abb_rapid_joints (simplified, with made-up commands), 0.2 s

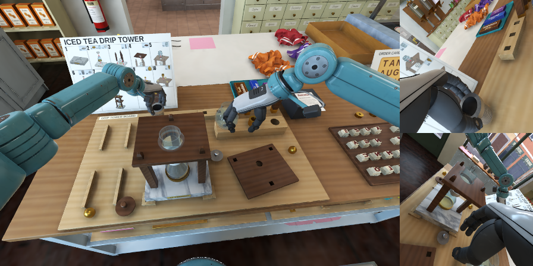R joints 73 52 -62 109 92 -67 -25, 471 -157 942, 0 0 -100, 25 97 0, 35, tips 15 22 124, 24 72 126, 7 72 126. L joints 79 15 -75 46 69 -47 0, 695 111 838, 0 0 -100, -87 50 0, 47, tips 15 -16 124, 24 -77 125, 6 -78 125. Torso joints 270. Base. Camera 159 -7 1319, 63 -6 -78, -10 -100 0
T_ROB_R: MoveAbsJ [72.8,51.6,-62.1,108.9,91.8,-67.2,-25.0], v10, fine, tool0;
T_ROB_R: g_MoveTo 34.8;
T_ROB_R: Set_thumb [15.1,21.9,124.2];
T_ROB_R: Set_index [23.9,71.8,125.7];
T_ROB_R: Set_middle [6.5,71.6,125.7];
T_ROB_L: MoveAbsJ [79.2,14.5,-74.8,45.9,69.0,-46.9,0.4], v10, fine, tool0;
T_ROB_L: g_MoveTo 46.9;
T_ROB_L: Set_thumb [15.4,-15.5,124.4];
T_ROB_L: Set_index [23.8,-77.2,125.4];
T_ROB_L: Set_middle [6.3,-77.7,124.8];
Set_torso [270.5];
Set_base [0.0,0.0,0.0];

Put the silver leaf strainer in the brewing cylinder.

T_ROB_R: g_MoveTo 35.0;
T_ROB_R: Set_thumb [15.2,22.0,124.2];
T_ROB_R: Set_index [23.8,71.9,125.7];
T_ROB_R: Set_middle [6.5,71.7,125.7];
T_ROB_L: MoveAbsJ [79.5,14.9,-74.7,46.7,68.8,-47.4,0.9], v20, fine, tool0;
T_ROB_L: g_MoveTo 31.3;
T_ROB_L: Set_thumb [16.4,-34.4,120.9];
T_ROB_L: Set_index [22.8,-66.4,123.9];
T_ROB_L: Set_middle [6.3,-67.7,122.9];
